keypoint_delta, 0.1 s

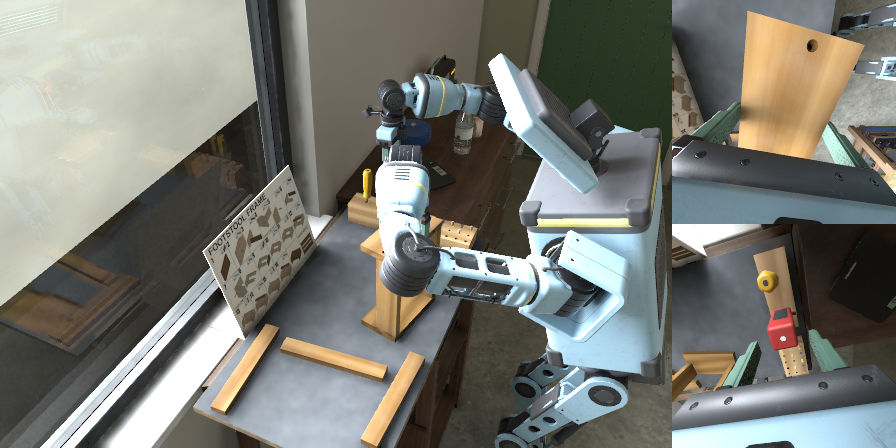R 133 978 1536, 2 100 -3, 44 1 90, 68. L 131 944 1147, 0 100 0, 78 0 -63, 110. Base. Camera 2078, -2 62 78, 100 4 0

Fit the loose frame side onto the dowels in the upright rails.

R500501500 L500512499493500508508500496 B500500500
